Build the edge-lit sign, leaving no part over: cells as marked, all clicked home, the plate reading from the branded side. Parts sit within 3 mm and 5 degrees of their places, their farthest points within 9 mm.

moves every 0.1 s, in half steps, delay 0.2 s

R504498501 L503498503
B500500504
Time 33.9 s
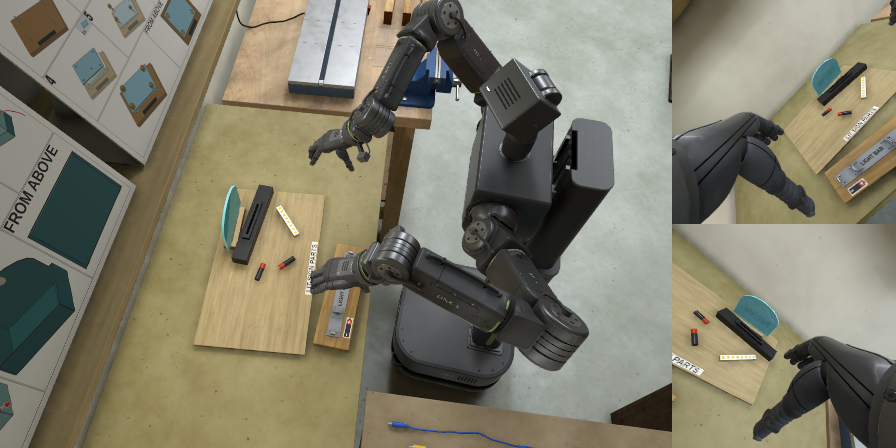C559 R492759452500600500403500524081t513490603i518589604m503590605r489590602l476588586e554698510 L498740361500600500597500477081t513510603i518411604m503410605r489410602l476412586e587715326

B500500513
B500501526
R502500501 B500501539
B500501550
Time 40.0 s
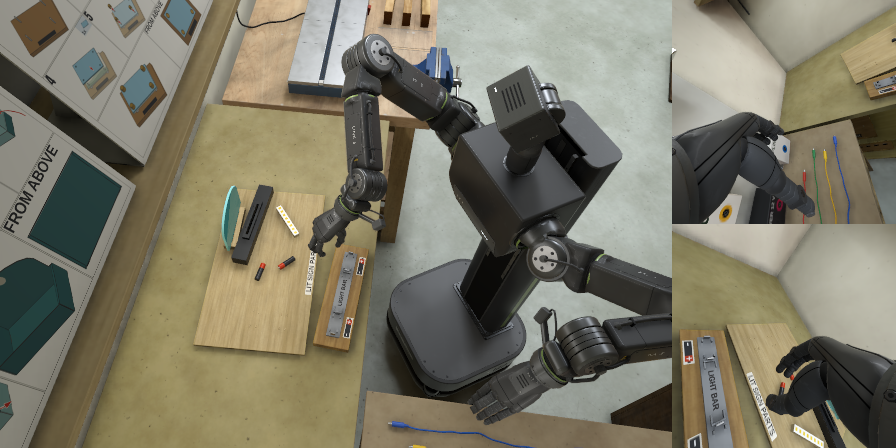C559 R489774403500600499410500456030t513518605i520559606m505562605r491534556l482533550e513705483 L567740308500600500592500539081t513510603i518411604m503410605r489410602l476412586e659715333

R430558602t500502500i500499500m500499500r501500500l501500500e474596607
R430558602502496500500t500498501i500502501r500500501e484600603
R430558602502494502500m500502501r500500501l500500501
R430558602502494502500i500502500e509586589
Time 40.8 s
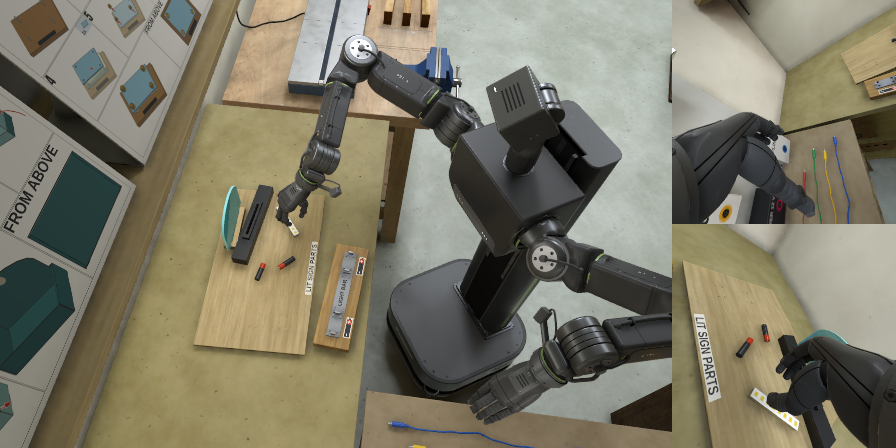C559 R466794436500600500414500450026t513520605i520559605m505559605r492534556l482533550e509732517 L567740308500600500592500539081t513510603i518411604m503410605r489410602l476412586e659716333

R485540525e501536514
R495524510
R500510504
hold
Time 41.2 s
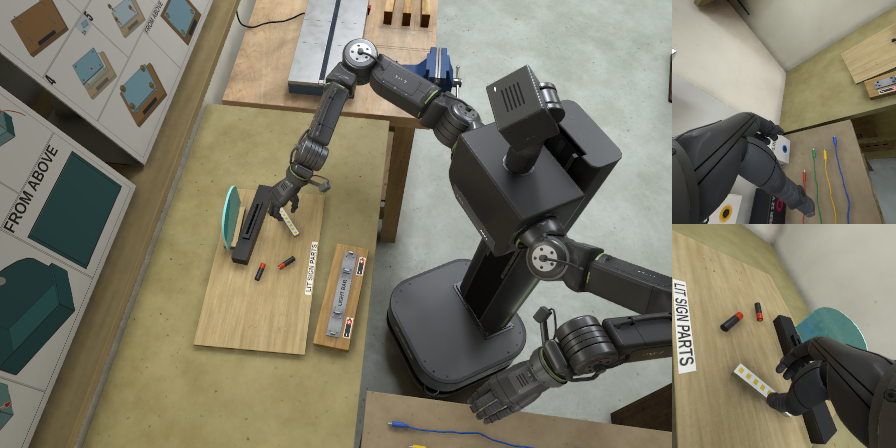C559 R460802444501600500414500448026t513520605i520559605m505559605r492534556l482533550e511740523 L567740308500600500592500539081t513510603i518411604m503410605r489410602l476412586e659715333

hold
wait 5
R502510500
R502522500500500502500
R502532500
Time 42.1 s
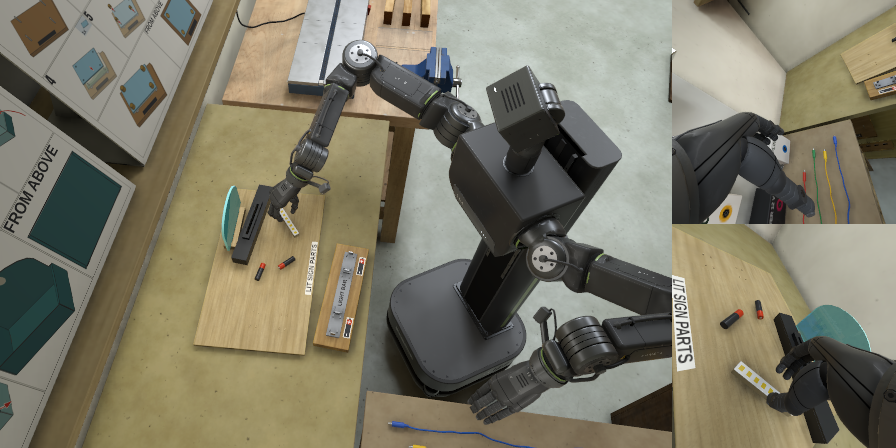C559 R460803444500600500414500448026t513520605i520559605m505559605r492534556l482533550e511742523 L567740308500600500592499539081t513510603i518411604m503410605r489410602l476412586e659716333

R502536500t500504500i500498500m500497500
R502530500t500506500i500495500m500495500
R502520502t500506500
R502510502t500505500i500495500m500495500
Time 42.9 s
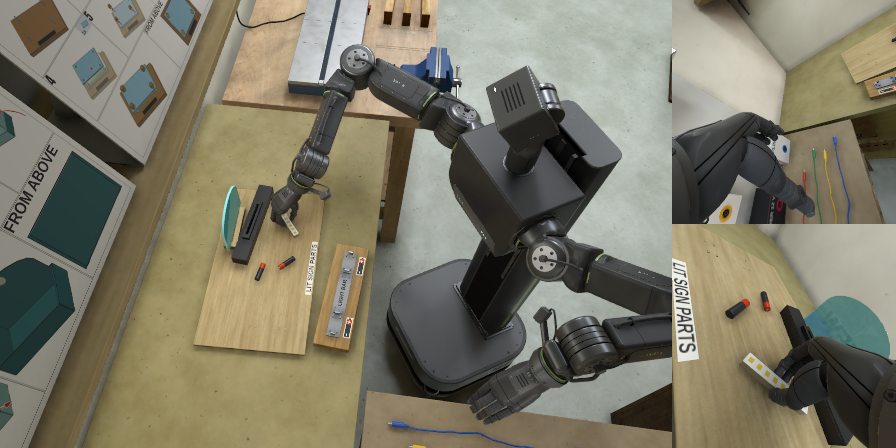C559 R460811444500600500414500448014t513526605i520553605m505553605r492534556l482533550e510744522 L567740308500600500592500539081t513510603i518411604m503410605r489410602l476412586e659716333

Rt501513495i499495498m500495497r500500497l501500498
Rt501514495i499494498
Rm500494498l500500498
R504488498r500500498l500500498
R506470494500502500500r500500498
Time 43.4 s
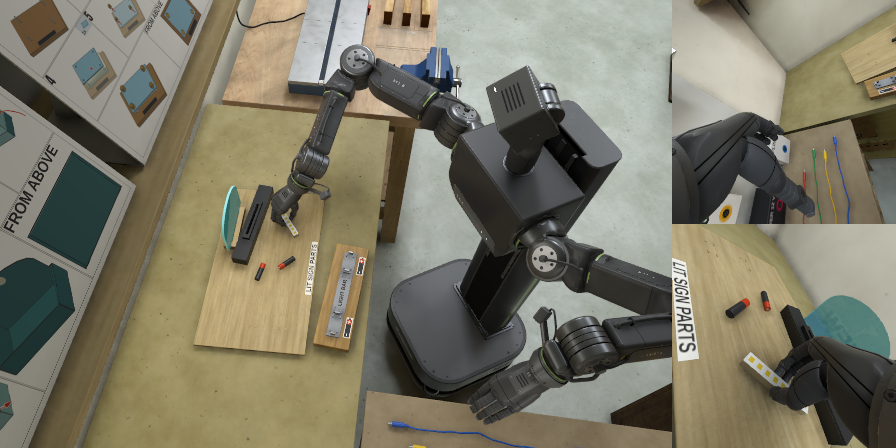C559 R460811444500600500414500448012t513528604i520552605m506552605r492534553l482533549e510745522 L567740308500600500592500539081t513510603i518411604m503410605r489410602l476412586e659716333

R517456477500510498500t501512496i499493498m499493497r500500498l501500498
R535450452502520496500
R552456425502528492500r500500498l500500498e468462434
R565468405503536490500e459458408
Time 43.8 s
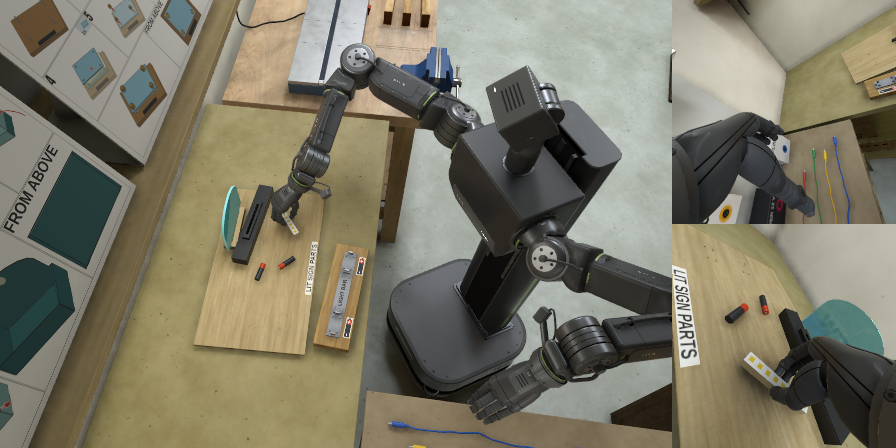C559 R461807443500600500413500450012t513528604i520552605m506552605r492533551l482533546e510743522 L567740308500600500592499539081t513510603i518411604m503410605r489410602l476412586e659716333

R572478394503540488500e456460385
R574486390501542488500r500501498l500501498e461462374
R576488390501542488500e472452360
R576490392499542488500e490432349
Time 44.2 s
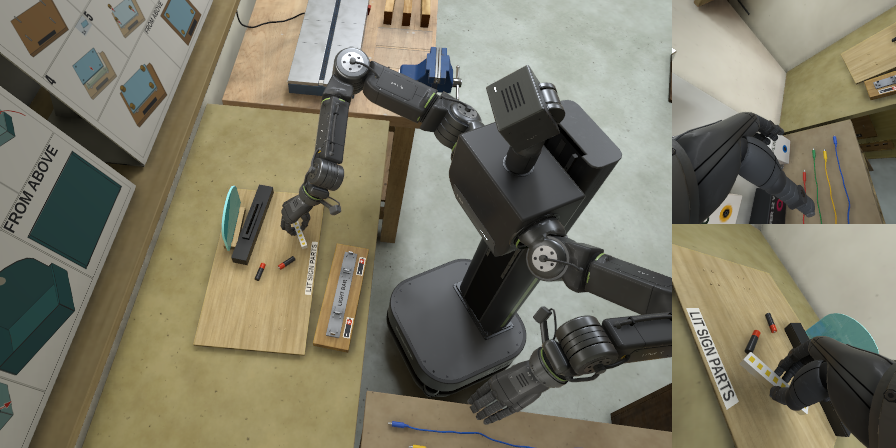C559 R469802431504600501407504464011t513528604i520552605m505552605r492533550l482533545e503737509 L567740308501600500592499540081t513510603i518411604m503410605r489410602l476412586e659715333

R578490392499542488500e509424342
R576490392499542488500r499501499l500501500e523430343
R574492394497542488500e532446352
R572496400497540490500e542456358
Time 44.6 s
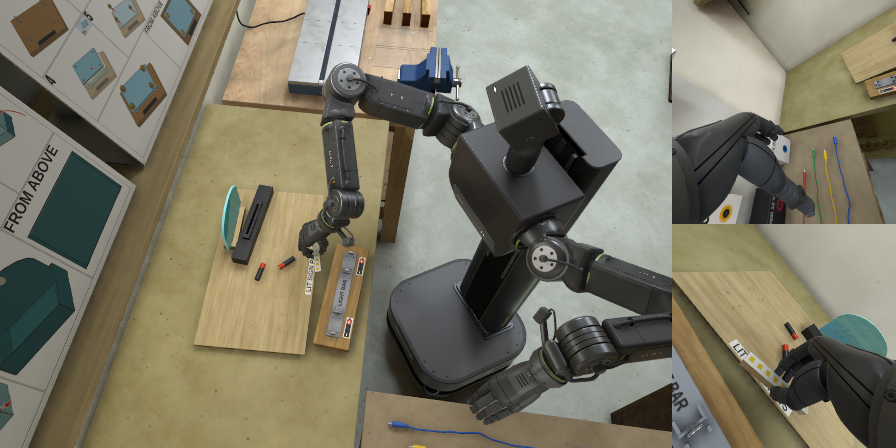C559 R483800410513599499401512491011t513528604i520552605m505552605r492534548l482534543e500727484 L567740308501600500592499540081t513510603i518411604m503410605r489410602l476412586e659715333

R561506417496534492500e538476386
R543518444496522494500e524496421
R524522471496512496500
R509518490
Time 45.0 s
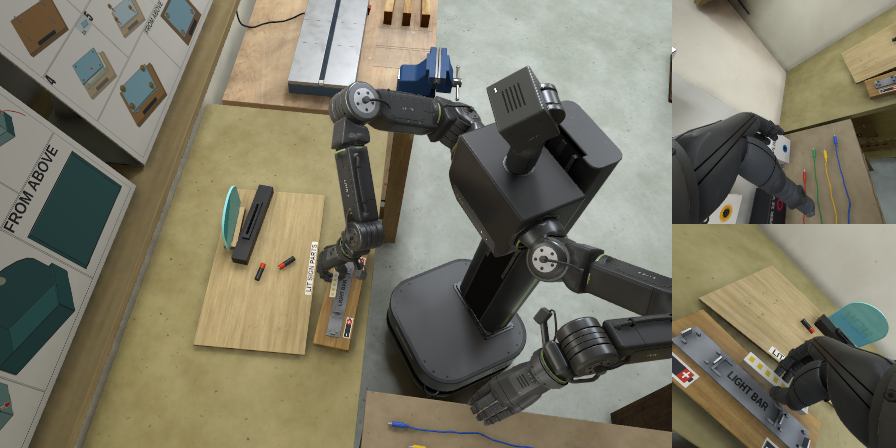C559 R494799394517598495402518512011t513528604i520552605m505552605r491535547l482535543e506719460 L567740307501600500592499540081t513510603i518411604m503410605r489410602l476412586e659715333

R502510500
hold
hold
hold
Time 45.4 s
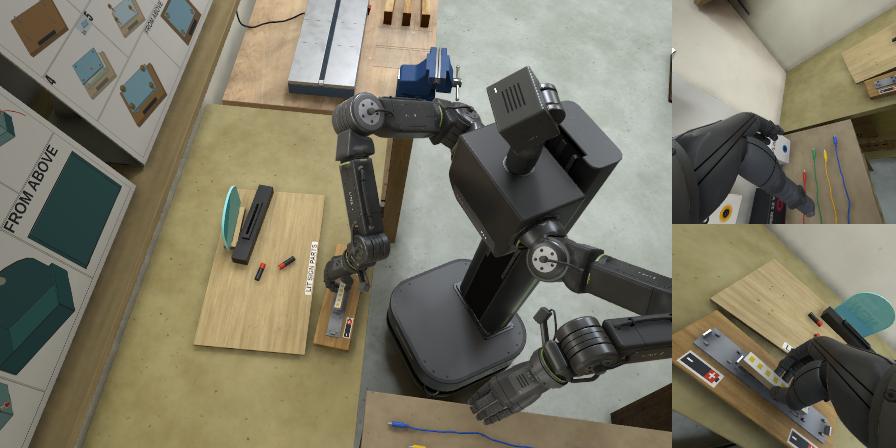C559 R498802388519598492404521519011t513528604i520552605m505552605r491535547l482535543e508720455 L567740308500600500592499539081t513510603i518411604m503410605r489410602l476412586e659715333

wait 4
R500500504
hold
hold
R502498504
R502498504
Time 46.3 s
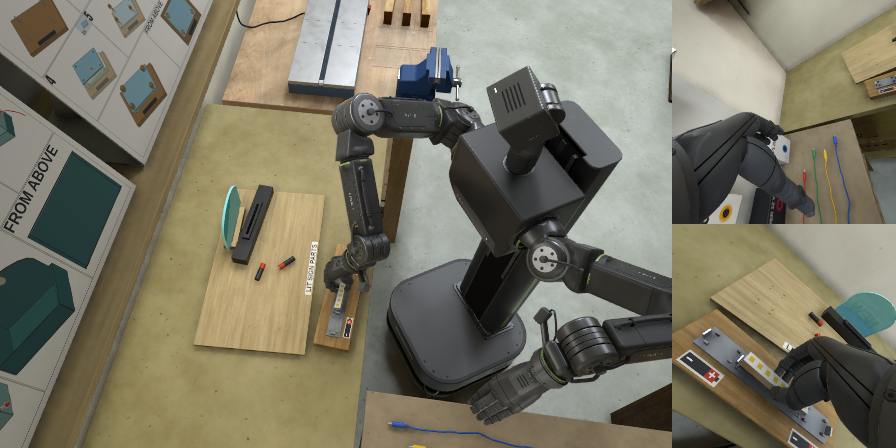C559 R498803388519598492404520519011t513528604i520552605m505552605r491535547l482535543e507720455 L567740307500600500592500539081t513510603i518411604m503410605r489410602l476412586e659715333

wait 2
R502502502500500504500
R502506500502498506500
R502512500
R502512502
R502510506
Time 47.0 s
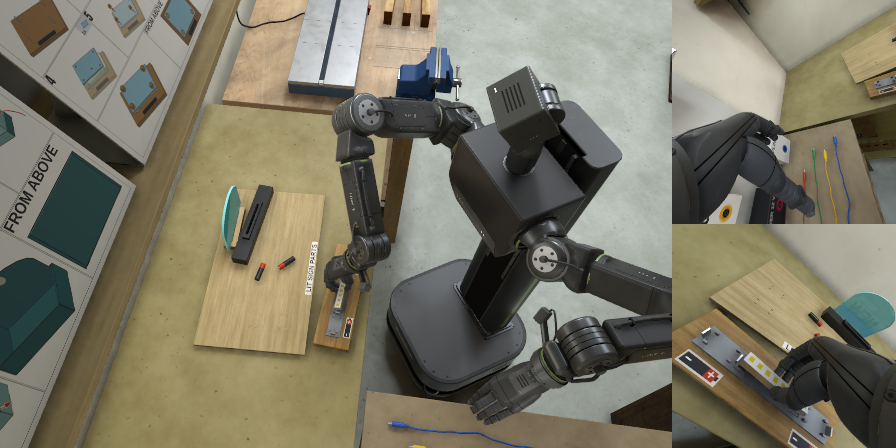C559 R498803388518598492404519518011t513528604i520552605m505552605r491535547l482535543e508720455 L567740308500600500592500539081t513510603i518411604m503410605r489410602l476412586e659715333

R503506512502500502500
R503506510506500502500
R504506508510500507500
R502506506510500509500
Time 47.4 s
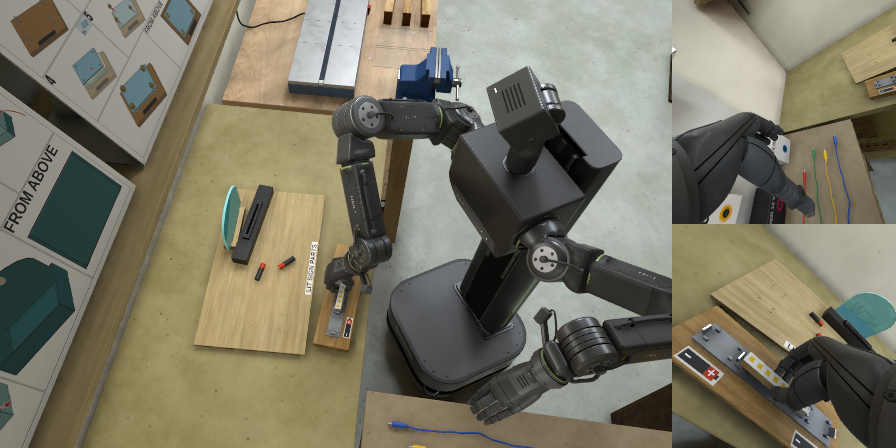C559 R498805389516598493403517518011t513528604i520552605m505552605r491535547l482535543e508721454 L567740307500600500592500539081t513510603i518411604m503410605r489410602l476412586e659715333

R500504506507500510500
R498504506503500512500
R498504504503500514500
R500506504503500516500t498513496i499495498m500495498r500501500
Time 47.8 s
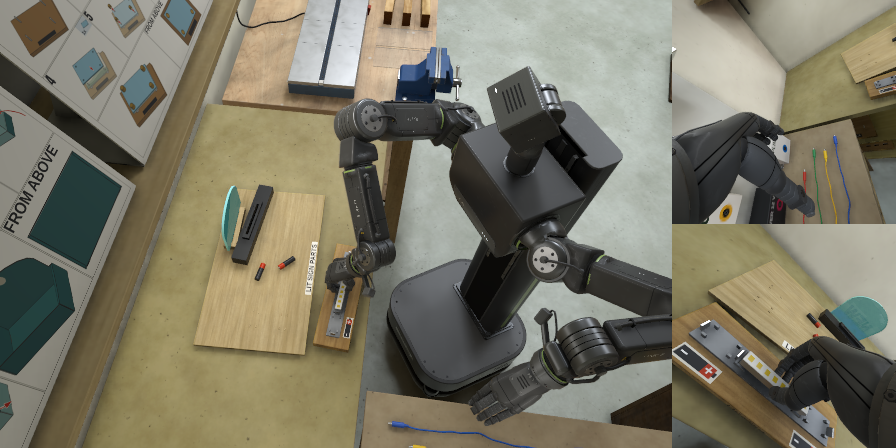C559 R498805389512599498402512518011t514527604i520551605m505551604r491535547l482535543e509721451 L567740307500600500592500540081t513510603i518411604m503410605r489410602l476412586e659715333

R500506502503502516500
R500506504503500512500
R500504504502500508500
hold
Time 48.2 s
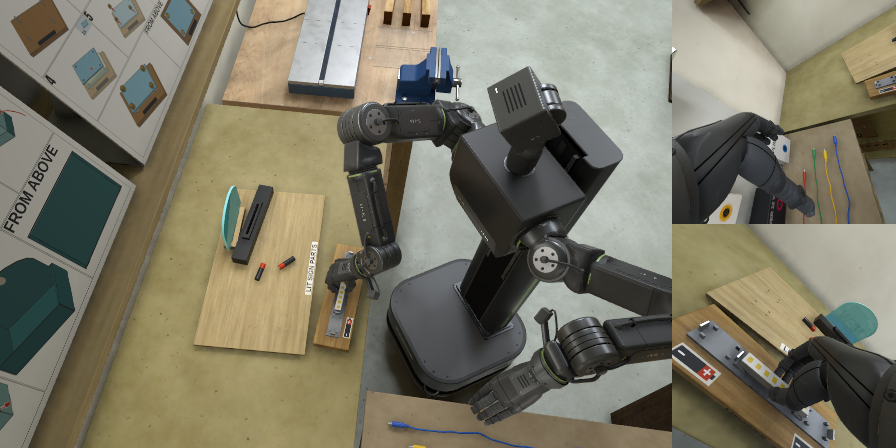C559 R498806389504600499402504519012t514527604i520551605m505550604r491536547l482535543e511720448 L567740307500600500592500540081t513510603i518411604m503410605r489410602l476412586e659715333

Rm500497499
hold
hold
R502502504t501523491i499492498m499492497
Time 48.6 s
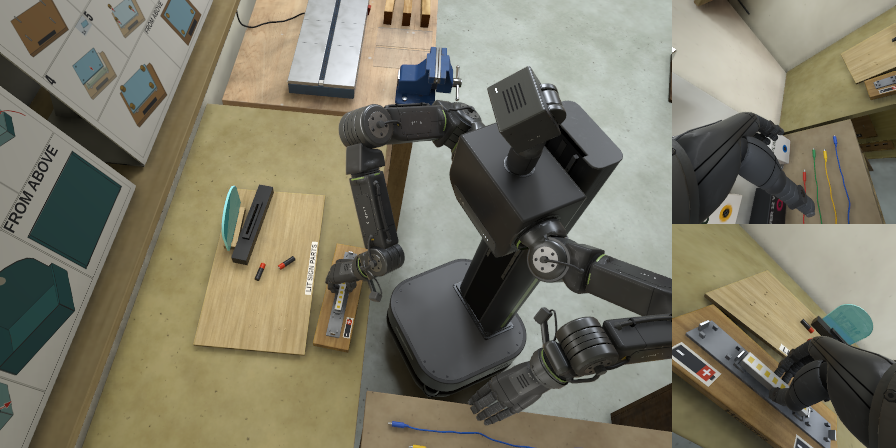C559 R498806389501600500402501519012t513526604i520551604m505550604r491536547l482535543e511720447 L567740307500600500592500539081t513510603i518411604m503410605r489410602l476412586e659715333

R502506502t503533484i498487495m499487494
R502512502i498486495
R502516502t503532484i498486494
R502522502
R500526502m498486493
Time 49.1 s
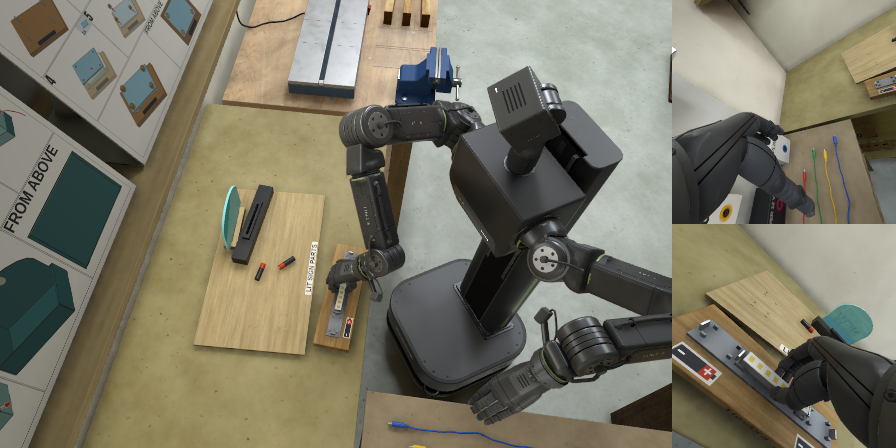C559 R498807389500600500402500519010t513528604i520551605m506550604r491536547l482535543e512720446 L567740308500600500592500539081t513510603i518411604m503410605r489410602l476412586e659715333

Rt504532484
hold
hold
hold
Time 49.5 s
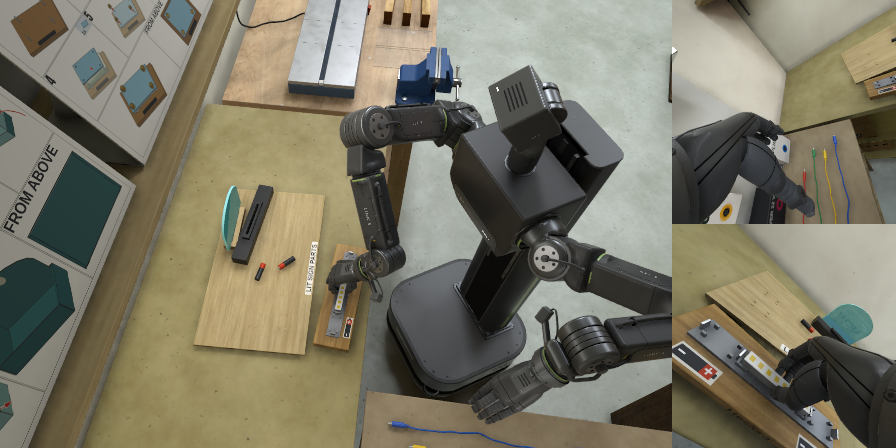C559 R498807388499600499402499519010t513528604i520551604m504550604r491536547l482535543e511721446 L568739308500600500592500539081t513510603i518411604m503410605r489410602l476412586e659715333

R502524504
R502526504
R502528504
R500530504
hold
R500528504
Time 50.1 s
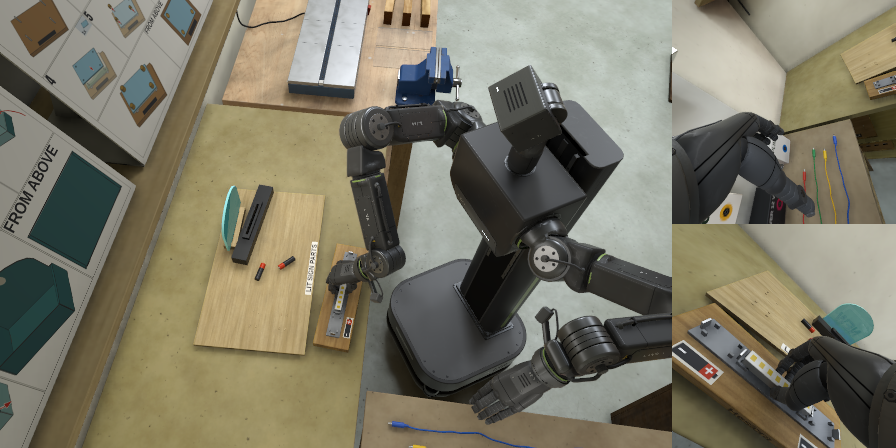C559 R498808388499600499402499519010t513528604i520551604m503550603r491536547l482535543e511721446 L568740308500600500592500539081t513510603i518411604m503410605r489410602l476412586e659715333

hold
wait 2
R500530502e503512484
R500532502
hold
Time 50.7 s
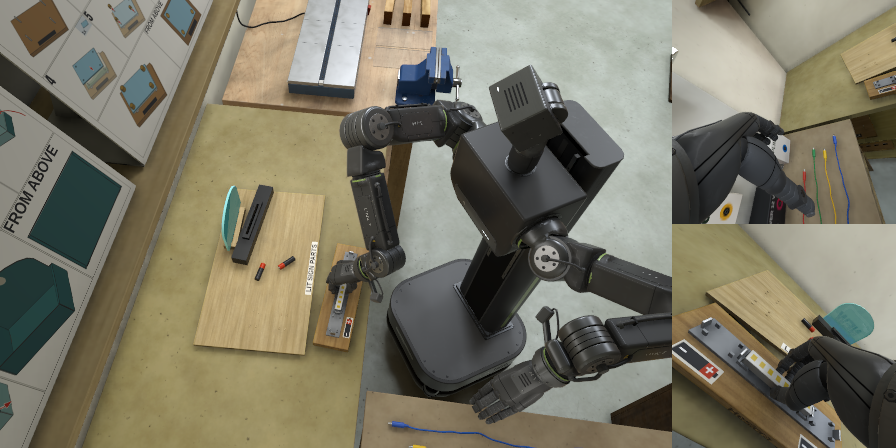C559 R498808389499600499402500519010t513528604i520551604m503550603r491536547l482535543e511721446 L568739308500600500592500539081t513510603i518411604m503410605r489410602l476412586e659715333

R500534504e490526493
Re488528495
hold
hold
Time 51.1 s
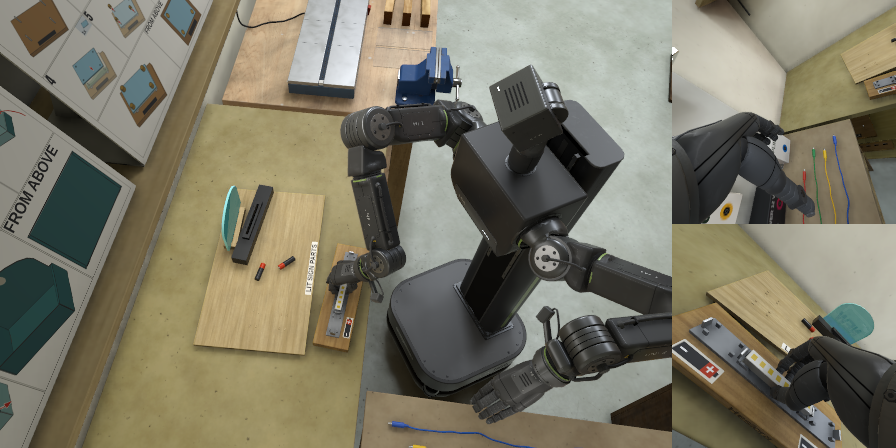C559 R498808388499600499402500519010t513529604i520551604m503550603r491536547l482535543e511721446 L568739308500600500592500539081t513510603i518411604m503410605r489410602l476412586e659715333

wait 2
R498518502t503524489i498489496m501490496
R498504502t501509497i499496499m501496499
R498500502t500499500i500501500m499500500
R500498502t500499500m499501500
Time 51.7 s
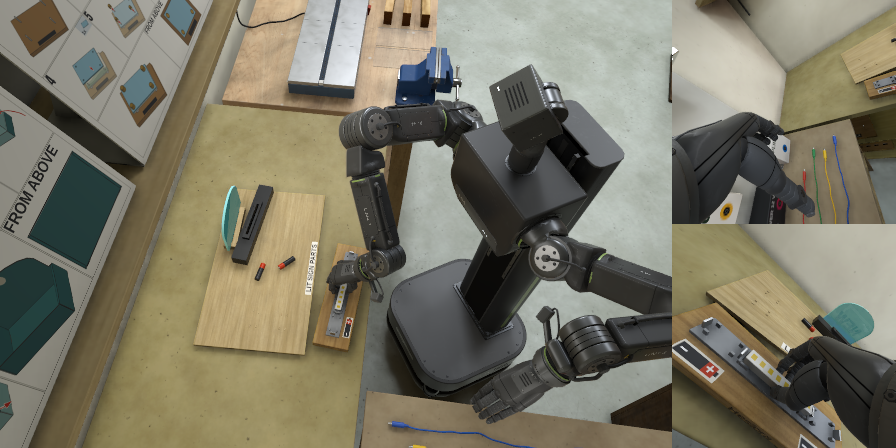C559 R498808389500600499402500519010t513529604i520551604m503551603r491536547l482535543e510722446 L568739308500600500592500539081t513510603i518411604m503410605r489410602l476412586e659715333

R502496502t500499500i500502500m499502500
R502492504i500503500m500503500
R502484504
R502478504t501500499i500501500m500501500
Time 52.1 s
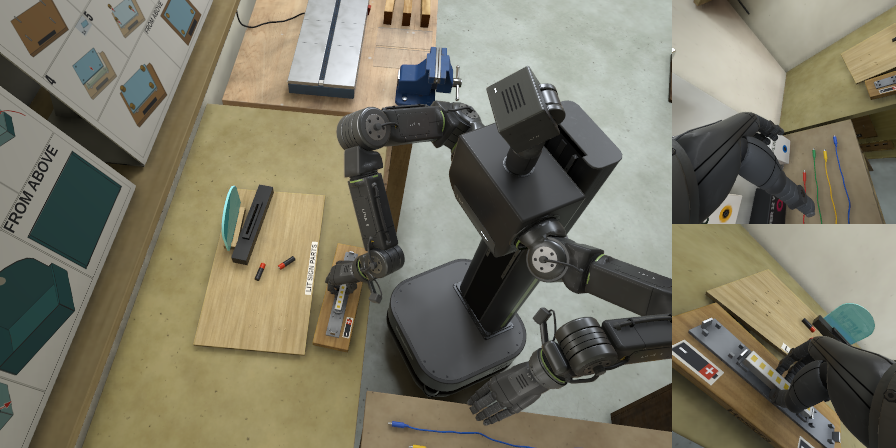C559 R498808388500600500402500519015t512525604i520552604m503552603r491536547l482535543e511722447 L567740307501600500592499539081t513510603i518411604m503410605r489410602l476412586e659715333

R502476502i500499500m500499500e512480499
R502478502m500498500e514478497
Rt500498500m501500500r500499502l500500501
R502492502t500498501i500501501m502502501r500499503l500498504
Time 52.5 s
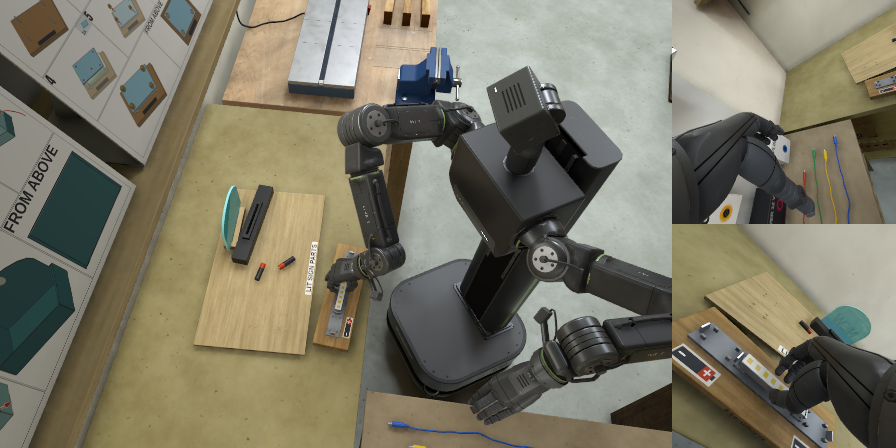C559 R498805389500600500402500519017t513525604i520555604m503554604r491536547l482535543e511720447 L567739307500600500592500539081t513510603i518411604m503410605r489410602l476412586e659715333

Ri500502501l500499503
R500498502t500501501i500500501m502500502r500499507l501498506
Rt500504500i500496500m501497501
Rt500505500i500495500
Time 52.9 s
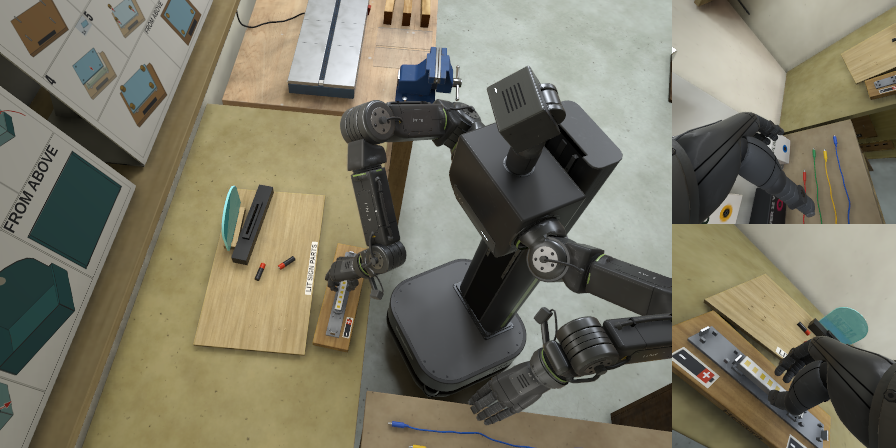C559 R498803389500600500402500519019t513523604i520555605m504554604r491535550l481534546e512718447 L567740307500600500592500539081t513510603i518411604m503410605r489410602l476412586e659715333

Rt500505500i500494500m500495500r500500501
Rt500504500i500495500m500495500
Rt500504500i500497500
Rt500507498i499496498m500496498r500500499l500500499
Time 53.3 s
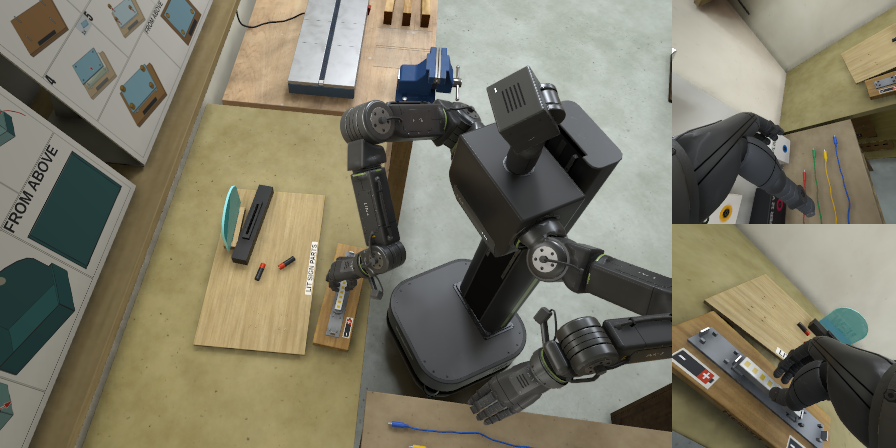C559 R498803388500600500402500519011t513528604i520550606m505551605r491534556l482533550e513718447 L567740307500600500592500539081t513510603i518411604m503410605r489410602l476412586e659715333

Rt499501500i500499500m500499500r501500500l500500499
Rt499500500r500500501l501500500
Rm500501501r500500501l500500501
Ri500501500
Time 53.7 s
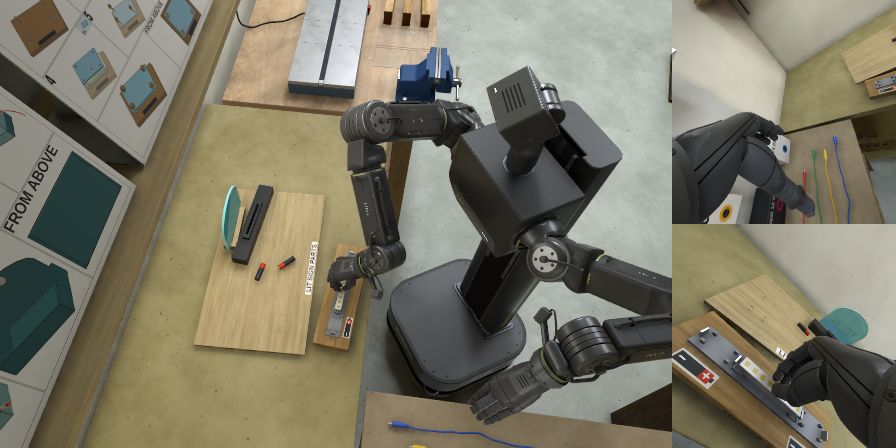C559 R498803388500600500402500519002t513532604i520546605m505547605r492534555l482533550e512718447 L567740307500600500592500539081t513510603i518411604m503410605r489410602l476412586e659715333

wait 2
R502504502
R502508502
R502510502
R500510502500502502500
R500510504
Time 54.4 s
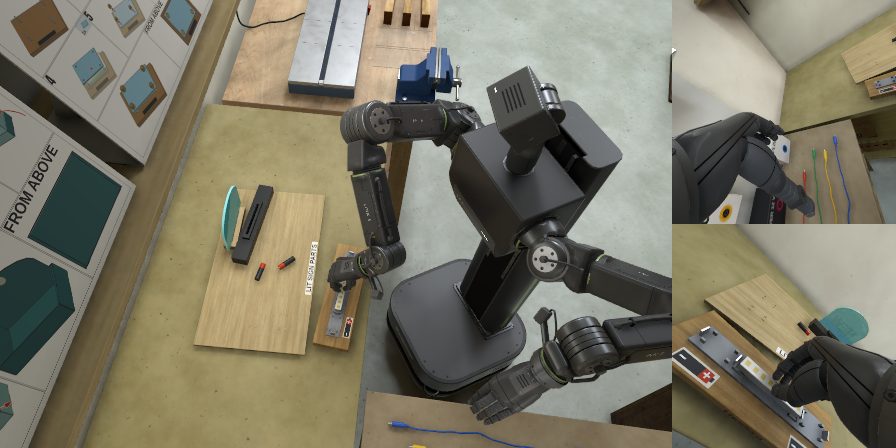C559 R498803388500600500402500519003t512532604i520547605m505547605r492534556l482533551e512718447 L567740307500600500592500539081t513510603i518411604m503410605r489410602l476412586e659715333

R502514504
hold
hold
Rm500502501
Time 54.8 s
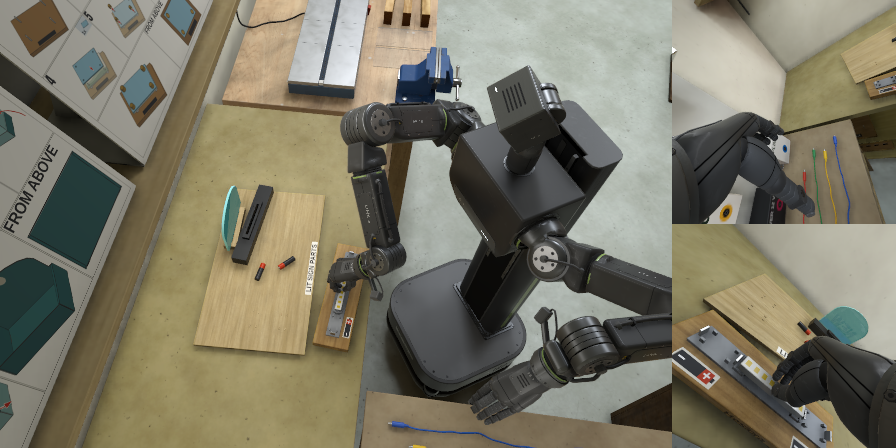C559 R498804388499600500402499519002t512532604i520546605m505546605r492534556l482533551e512718446 L567739308500600500592500539081t513510603i518411604m503410605r489410602l476412586e659715333

hold
Ri501502501
Rt501500500
R502514504t501500501
R502516502m500503502
R502520502
R502522502
R500524502i501502501
hold
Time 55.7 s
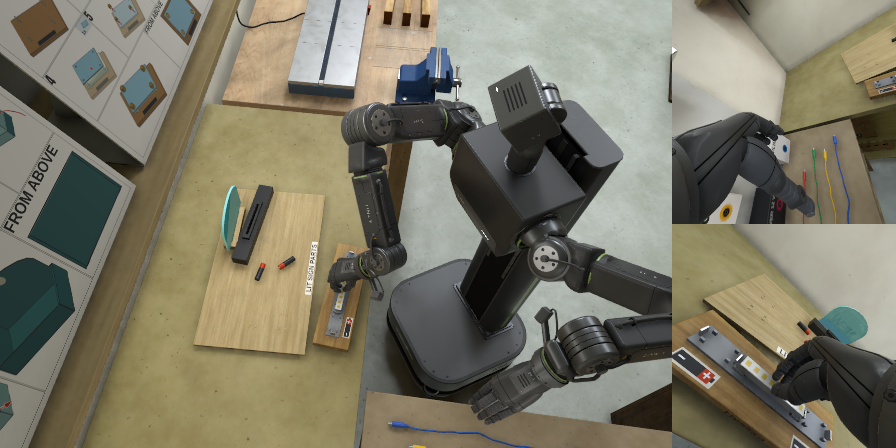C559 R498804388499600500402499520002t512532605i520546605m505547605r492534556l482533551e512719446 L567739308500600500592500539081t513510603i518411604m503410605r489410602l476412586e659715333

Ri501503501m501503502
R502522504
hold
Ri500504502
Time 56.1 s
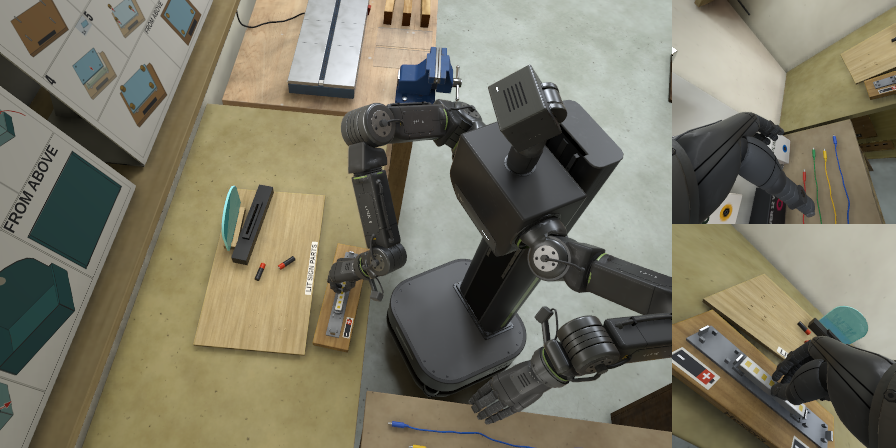C559 R498804388498600499402499520002t513531605i520546605m505546604r492534556l482533551e512719446 L568739308500600500592500539081t513510603i518411604m503410605r489410602l476412586e659715333

R502520502t500497500i500506502m500506503
R502512502t500491499i501513501m500513502
R502504504t500485499i500518501m500520502
R500500504t500485499i500521501m500521502
R498496504t500494500i499515501m500515501
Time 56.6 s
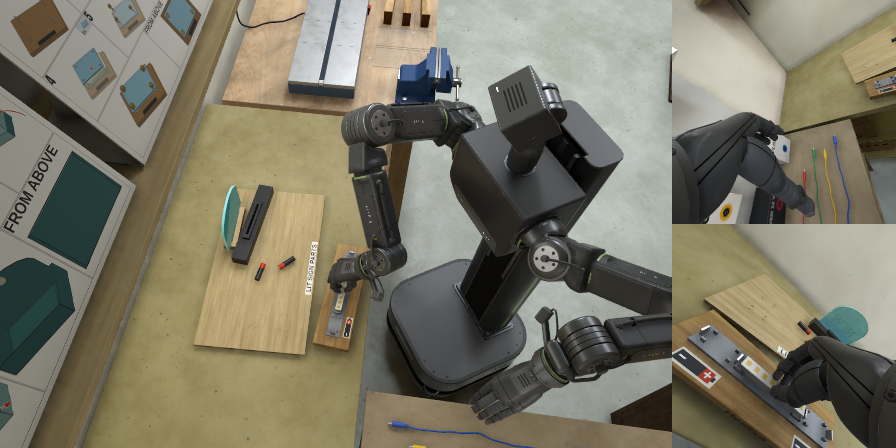C559 R498804388498600499402499520005t513530605i520547605m505547604r492534556l482533551e512719446 L568740308500600500592500539081t513510603i518411604m503410605r489410602l476412586e659715333

R500490504i500500499m500499499
R504486504t500502501i500494500m500493499
R502474504t500502500
R492458506i500497500
